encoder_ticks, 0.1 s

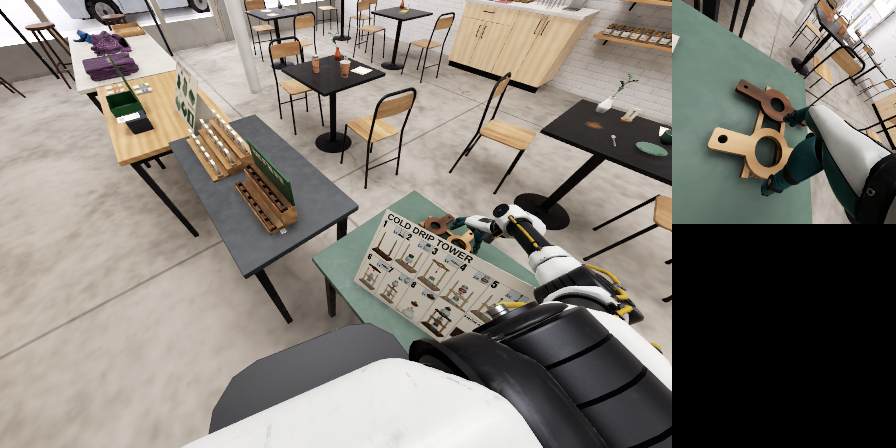R joints 0 58 56 90 -43 -47, 344 -652 70, 0 0 -100, 100 3 0, 96, tips 15 -12 123, 24 105 124, 7 106 125, -10 40 66, -21 39 59. Torso joints 426. Base. Camera 62 -33 781, 57 -21 -79, -34 -94 0
2044,2703,2691,3071,1563,1515,96,15,-12,123,24,105,124,7,106,125,-10,40,66,-21,39,59,426,0,0,2048

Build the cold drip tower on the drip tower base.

2049,2699,2686,3067,1560,1513,96,15,-12,123,24,106,125,7,106,125,-10,40,66,-21,39,59,426,0,0,2048
